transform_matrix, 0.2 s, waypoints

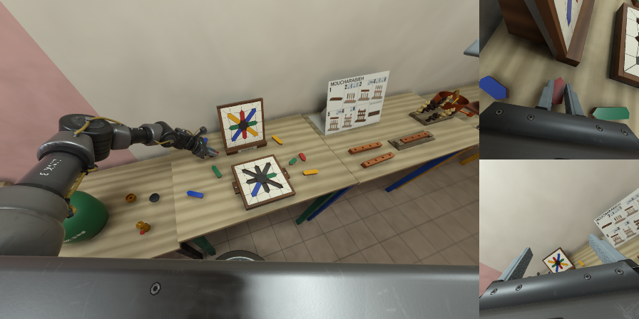R 421 -413 1367, 95 26 -16, 18 -90 -41, 110. L 659 148 825, 27 -58 -77, -91 -42 0, 22. Base. Head 1 53. Camera 124 1 1486, 60 1 -80, 2 -100 0
right matrix: 0.249 0.176 0.952 0.421 -0.360 -0.896 0.260 -0.413 0.899 -0.408 -0.160 1.367; gripper: 0.110
left matrix: 0.323 -0.907 0.269 0.659 -0.695 -0.421 -0.583 0.148 0.642 0.001 -0.766 0.825; gripper: 0.022
base: 0.000 0.000 0.000
head: 0.017 0.933

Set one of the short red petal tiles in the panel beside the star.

right matrix: 0.249 0.176 0.952 0.421 -0.360 -0.896 0.260 -0.413 0.899 -0.408 -0.160 1.368
left matrix: 0.329 -0.905 0.268 0.659 -0.701 -0.424 -0.573 0.148 0.632 0.000 -0.775 0.829; gripper: 0.013
base: 0.000 0.000 0.001
head: 0.014 0.932
